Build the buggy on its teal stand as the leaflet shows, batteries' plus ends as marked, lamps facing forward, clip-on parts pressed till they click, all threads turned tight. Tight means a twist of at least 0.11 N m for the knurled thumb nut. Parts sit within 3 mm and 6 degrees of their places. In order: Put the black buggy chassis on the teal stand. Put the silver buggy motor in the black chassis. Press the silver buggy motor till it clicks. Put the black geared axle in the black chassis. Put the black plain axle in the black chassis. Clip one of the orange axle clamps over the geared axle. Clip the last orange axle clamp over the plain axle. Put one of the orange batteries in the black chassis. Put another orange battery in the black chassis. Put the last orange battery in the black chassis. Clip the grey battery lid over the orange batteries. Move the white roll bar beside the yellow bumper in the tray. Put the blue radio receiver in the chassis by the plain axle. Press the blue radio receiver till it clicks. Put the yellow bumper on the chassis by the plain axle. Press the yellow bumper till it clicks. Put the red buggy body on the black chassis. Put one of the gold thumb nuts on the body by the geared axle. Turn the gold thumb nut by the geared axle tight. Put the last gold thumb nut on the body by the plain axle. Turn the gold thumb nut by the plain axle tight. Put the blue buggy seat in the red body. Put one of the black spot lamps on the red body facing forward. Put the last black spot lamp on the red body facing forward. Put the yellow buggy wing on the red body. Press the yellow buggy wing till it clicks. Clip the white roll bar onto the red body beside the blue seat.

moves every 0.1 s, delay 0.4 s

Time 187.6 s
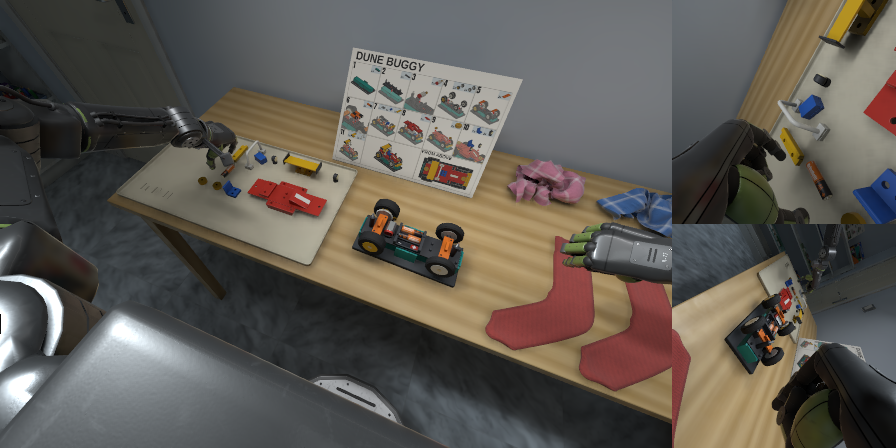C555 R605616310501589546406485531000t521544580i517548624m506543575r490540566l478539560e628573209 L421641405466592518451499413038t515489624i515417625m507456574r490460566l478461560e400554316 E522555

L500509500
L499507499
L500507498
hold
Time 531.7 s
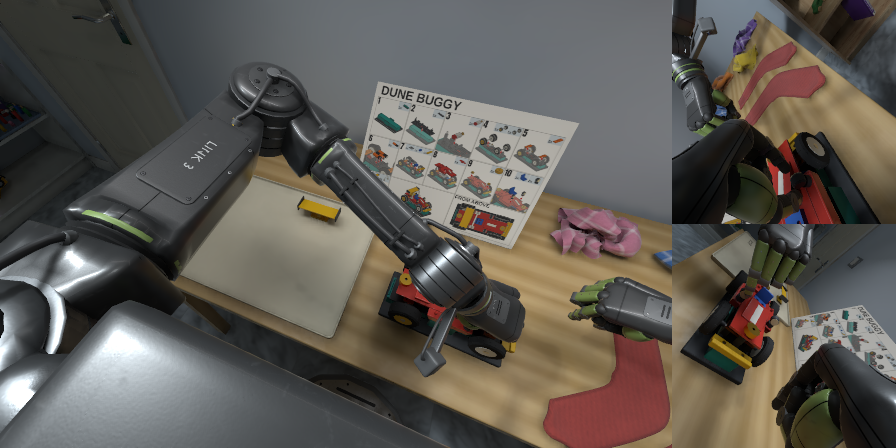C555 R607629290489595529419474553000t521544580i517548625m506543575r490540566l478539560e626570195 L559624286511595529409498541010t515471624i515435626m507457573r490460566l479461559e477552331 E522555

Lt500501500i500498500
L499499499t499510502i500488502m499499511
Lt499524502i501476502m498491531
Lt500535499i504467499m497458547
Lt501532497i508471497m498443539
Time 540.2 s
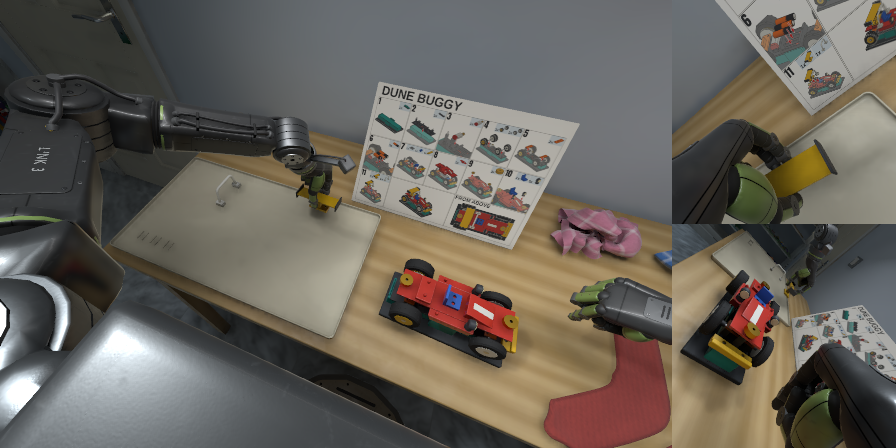C555 R608629290489595529419475553000t521544580i517548625m506543575r490540566l478539560e627570194 L490636363491598480462478410022t515473624i524435625m506437625r490459558l478459552e416556327 E522555

L521490475500519498500e506495503
L521490475500519498500e508493504
L521490475500519499500
L521491475500519499500
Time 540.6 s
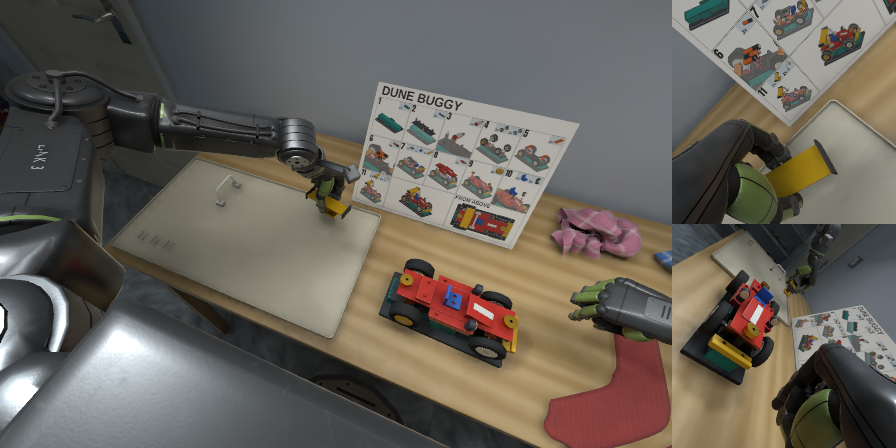C555 R608629290489595529419475553000t521544580i517548625m506543575r490540566l478539560e627570195 L499631354488598484439480423022t515473624i524435625m506438625r490459558l478459552e417555328 E522555

L521490475500518498500
L521490475500518498500
L521491475500519498500
L521491476500519498500
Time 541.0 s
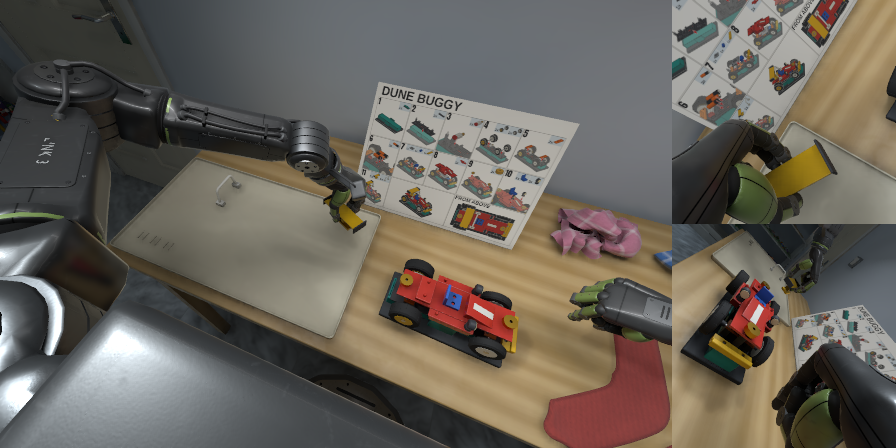C555 R608629290489595529419475553000t521544580i517548625m506543575r490540566l478539560e627570195 L507628344486598488422481441022t515473624i524435625m506438625r490459558l478459552e421553329 E522555

L520491476500519498500e517494506
L520491475500519498500
L520491475499518499500
L521491475499518499500
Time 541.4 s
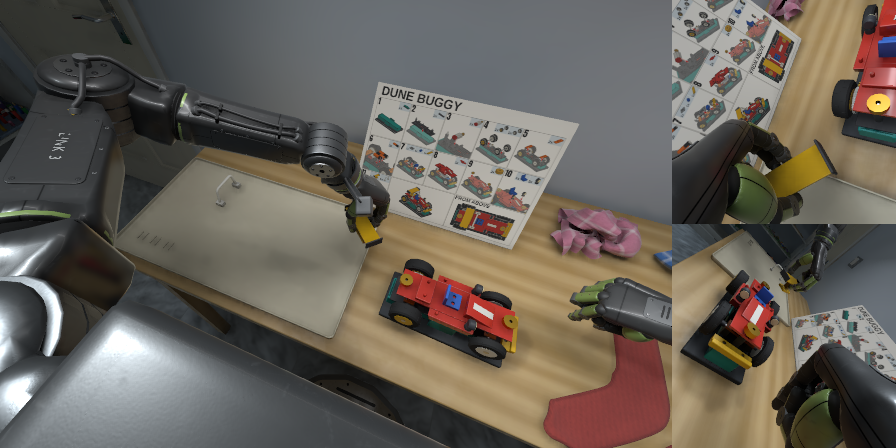C555 R608629290489595529419475553000t521544580i517548625m506543575r490540566l478539560e627570195 L518624333485599493407484468022t515473624i524435625m506437625r490459558l478459552e427552331 E522555

L521491476499519498500
L521492475499519498500
L520492475499518498500
L520492475499518498500
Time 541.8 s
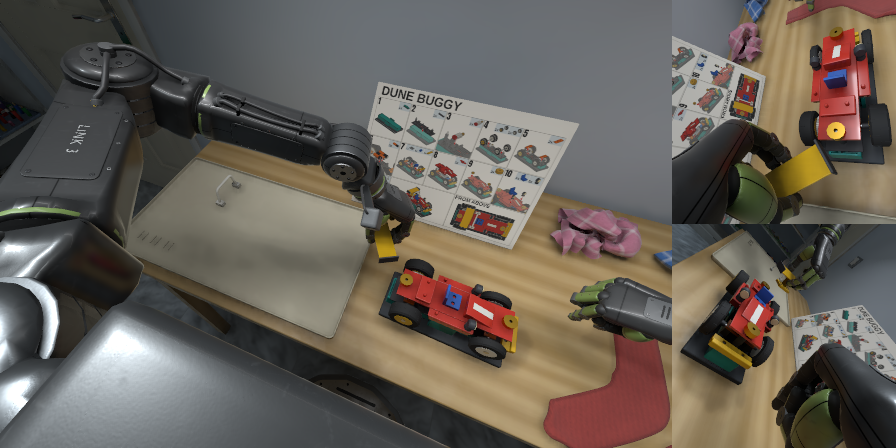C555 R608629290489595529419475553000t521544580i517548625m506543575r490540566l478539560e626570195 L526621324485599496401485492022t515473624i524435625m506438625r490459558l478459552e435550334 E522555

Re500502501 L520492476499518498500e527499502
L519494477499518499500
L515499482500514499500
L509504487500509499500
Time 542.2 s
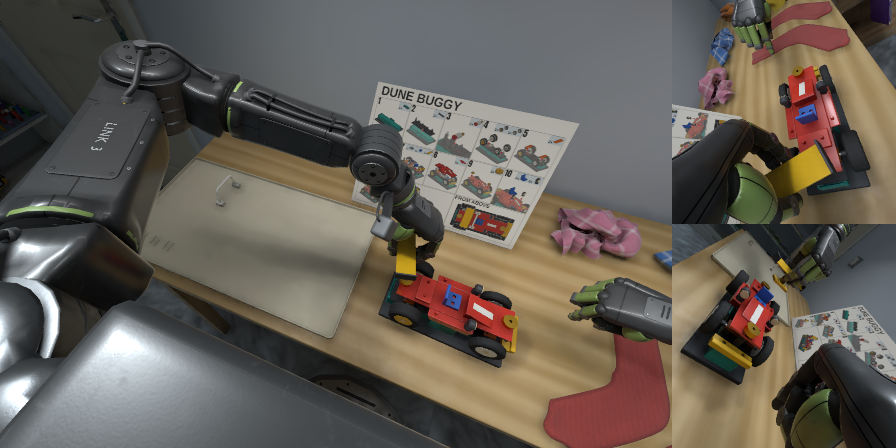C555 R608629290489595529419475553000t521544580i517548625m506543575r490540566l478539560e626570195 L535618313487599498403487520022t515473624i524435625m506438625r490459558l478459552e445550335 E522555

L503504494
hold
hold
hold
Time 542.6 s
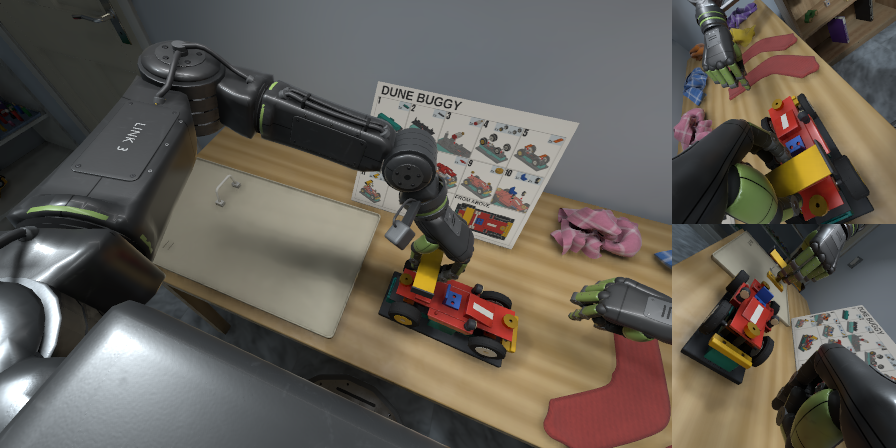C555 R607629290489595529419474553000t521544580i517548625m506543575r490540566l478539560e626570195 L542618306488599500409489539022t515473624i524435625m506438625r490459558l478459552e454551335 E522555

hold
hold
L499504499503500502500
L500509499505500503500
L500510499504500502500
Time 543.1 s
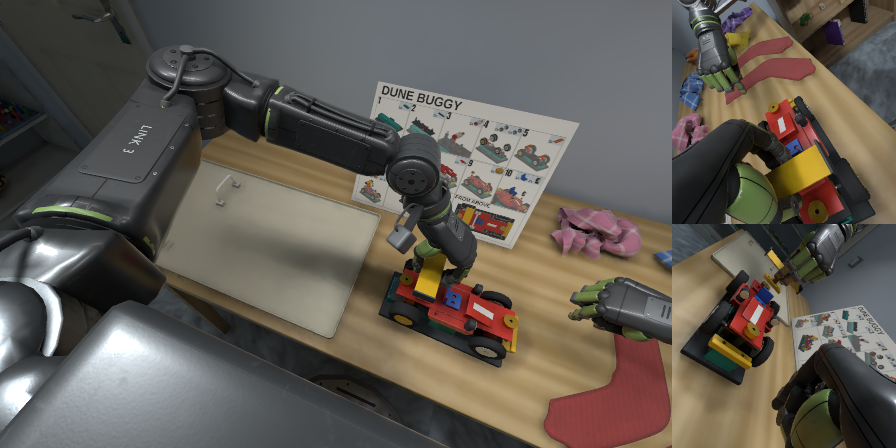C555 R607629290489595529419475553000t521544580i517548625m506543575r490540566l478539560e626570195 L542618305488599500409489540022t515473624i524435625m506438625r490459558l478459552e455551335 E522555

L500508499502500501500
hold
hold
L498499499
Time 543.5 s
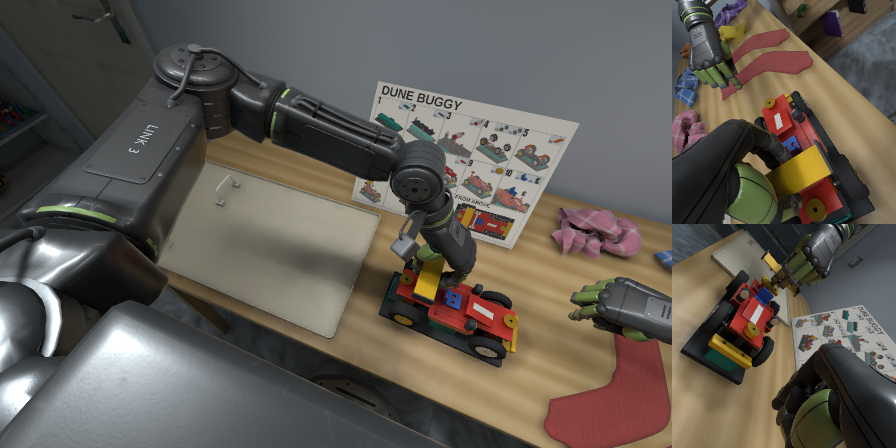C555 R607629290489595529419474553000t521544580i517548625m506543575r490540566l478539560e626570195 L542622305485599505409484539022t515473624i524435625m506438625r490459558l478459552e457551335 E522555

hold
hold
L499500499t502493498i500505499m500504498r500499499
L499501499501499500500
L499502500
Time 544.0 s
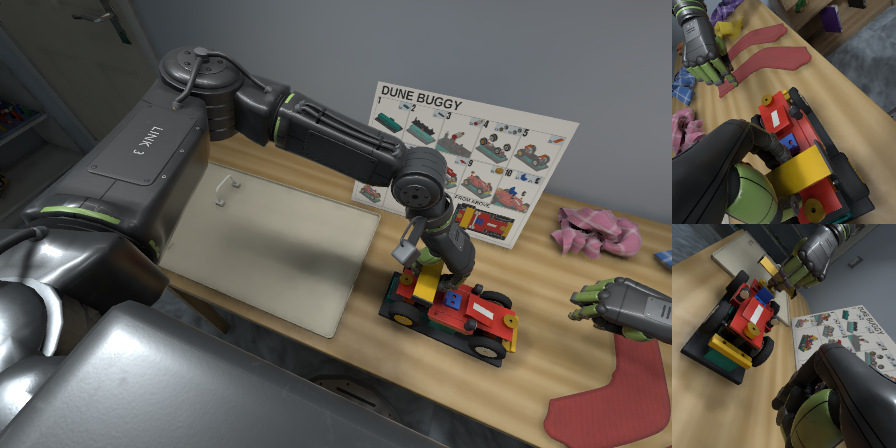C555 R607629290489595529419475553000t521544580i517548625m506543575r490540566l478539560e626570195 L542623305485599505409484539022t515473624i524435625m506438625r490459558l478459552e458552335 E522555

L499502500
L499503499
L499504499
hold
